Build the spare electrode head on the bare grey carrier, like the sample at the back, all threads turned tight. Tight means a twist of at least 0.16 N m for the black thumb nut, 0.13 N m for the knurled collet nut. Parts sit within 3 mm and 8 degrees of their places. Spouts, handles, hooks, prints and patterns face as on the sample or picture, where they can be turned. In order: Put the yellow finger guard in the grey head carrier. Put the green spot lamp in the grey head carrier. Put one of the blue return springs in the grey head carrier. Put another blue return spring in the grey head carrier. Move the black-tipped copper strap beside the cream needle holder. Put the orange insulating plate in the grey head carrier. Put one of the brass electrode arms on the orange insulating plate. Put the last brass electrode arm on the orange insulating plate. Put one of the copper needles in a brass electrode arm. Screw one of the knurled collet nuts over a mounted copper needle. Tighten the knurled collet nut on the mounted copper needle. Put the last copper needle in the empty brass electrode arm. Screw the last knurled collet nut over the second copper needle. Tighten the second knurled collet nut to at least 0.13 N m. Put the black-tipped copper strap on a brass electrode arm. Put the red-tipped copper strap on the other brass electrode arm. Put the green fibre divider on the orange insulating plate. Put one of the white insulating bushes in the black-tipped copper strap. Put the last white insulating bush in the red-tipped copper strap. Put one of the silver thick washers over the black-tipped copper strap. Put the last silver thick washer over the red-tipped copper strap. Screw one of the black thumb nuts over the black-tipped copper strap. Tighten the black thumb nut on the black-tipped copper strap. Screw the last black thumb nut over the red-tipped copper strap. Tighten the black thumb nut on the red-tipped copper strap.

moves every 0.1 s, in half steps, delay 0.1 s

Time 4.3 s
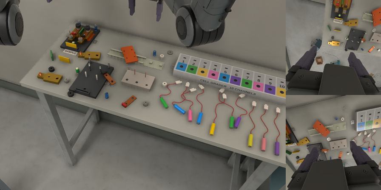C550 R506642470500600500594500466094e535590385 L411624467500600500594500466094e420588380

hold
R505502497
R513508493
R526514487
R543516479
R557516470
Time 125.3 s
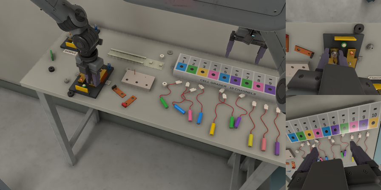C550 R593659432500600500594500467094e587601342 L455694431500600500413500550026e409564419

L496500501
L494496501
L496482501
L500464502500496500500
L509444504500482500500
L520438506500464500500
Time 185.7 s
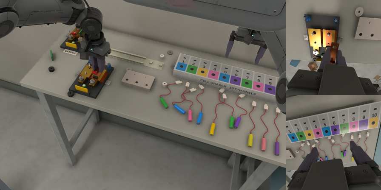C550 R593659432500600500594500467094e587601342 L457681441500600501591500458020e417581381

L449532543500488500500
L472528522500494500500
L489518506
hold
L500500500
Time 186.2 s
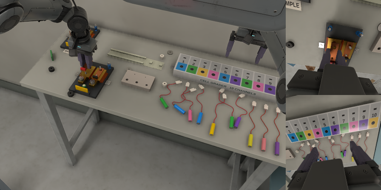C550 R593659432500600500594500467094e587601342 L447687448501600500594499465020e418582386

hold
L500502500500498500500
L500514500
L502526500502500500500
L502526500
L500518500
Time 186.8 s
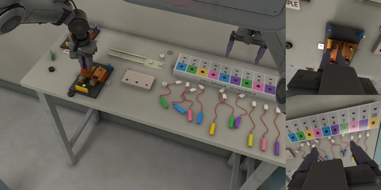C550 R593659432500600500594500467094e587601342 L447691448501600501594500466020e420583386

L498508500
L500502500
hold
hold
L500506500
L500510500
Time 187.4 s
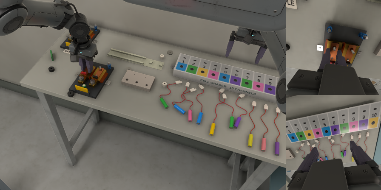C550 R593659432500600500594500467094e587601342 L447693448501600501594500466020e420584387

L500508500
hold
hold
hold
L500502500500500500510
L500502500500500500505
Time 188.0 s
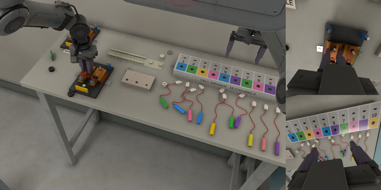C550 R593659432500600500594500467094e587601342 L447694449501600501594500466020e421584387

hold
hold
hold
hold
hold
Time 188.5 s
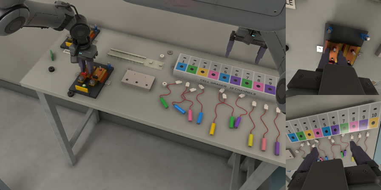C550 R593659432500600500594500467094e587601342 L447695449501600501594500466025e421584387

hold
L500492500
L500478500
L489464506500494500500
L471454518500484500500
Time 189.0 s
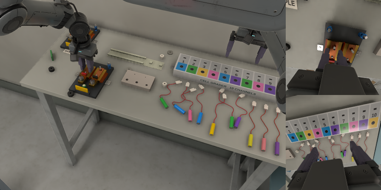C550 R593659432500600500594500467094e587601342 L447691449501600501594500466025e420584387

L449462532500476500500
L431484544500470500500
L424500549498466500500
L422506548498466500500
L422506550500466500500
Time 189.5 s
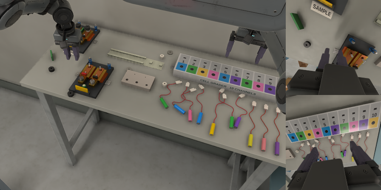C550 R593659432500600500594500467094e587601342 L430686459500600501600500492025e418582390

L422506548500466500500
L422506550500466500500
L422506550500468502500
L433504542498472502500
L451502530500480500500
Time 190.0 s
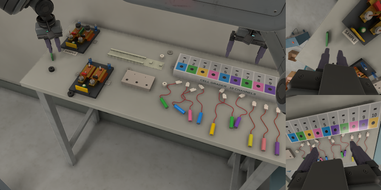C550 R593659432500600500594500467094e587601342 L407688474500600500596500526025e421581409

L471502518500490500500
L487502507
hold
L500500498
hold
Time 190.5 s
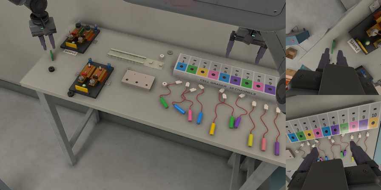C550 R593659432500600500594500467094e587601342 L403688476500600500595500531025e421580413

L500508500500500500491
L500522500
L500532500
L500538500
L500532500
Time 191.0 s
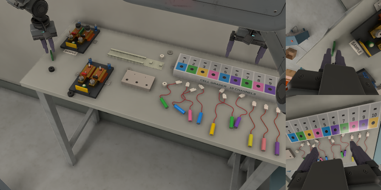C550 R593659432500600500594500467094e587601342 L403694476500600500595500531016e425581418

L500522500
L498512500
hold
hold
hold
L502500500500500500484
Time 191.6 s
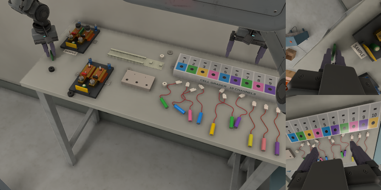C550 R593659432500600500594500467094e587601342 L403697476500600500595500531016e427581421

hold
L500500500
hold
hold
hold
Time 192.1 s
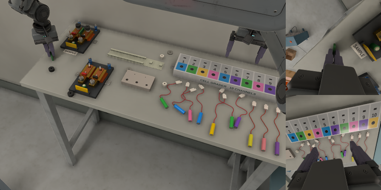C550 R593659432500600500594500467094e587601342 L403697476500600500595500531006e427581421

hold
hold
L500484500
L504466499500502500500
L522456486500512500500
L547454470500522500500
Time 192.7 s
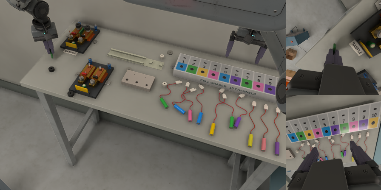C550 R593659433500600500594500467094e587601342 L405691475500600500596500527005e422581413

L569464458500526500500
L580476452500526498500
L584482451500528498500
L584484451500528500500
L584484451500526500500
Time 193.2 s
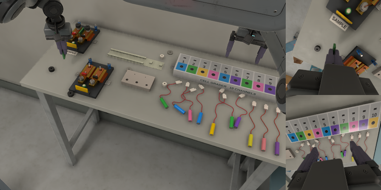C550 R593659432500600500594500467094e587601342 L424684464500600501600500504005e418582397

L584486451498526498500
L582488451498528500500
L583494453500528500500
L575514457500526500500
L560532464500524500500
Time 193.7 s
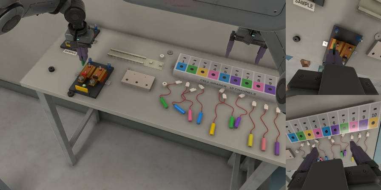C550 R593659432500600500594500467094e587601342 L447681450499600500598501478005e419582386

L535538481500518498500
L509534494500510498500
L498520502
hold
hold
